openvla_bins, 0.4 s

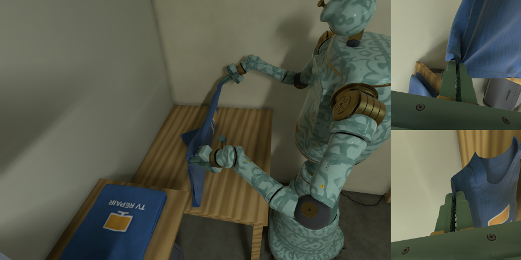R 156 -283 1443, -77 45 45, 63 65 42, 4. L -6 127 992, -65 17 74, 63 67 40, 3. Base. Camera 1042, -12 -76 -64

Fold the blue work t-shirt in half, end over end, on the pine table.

162 154 140 127 134 121 12 162 154 139 126 134 121 12 128 128 128
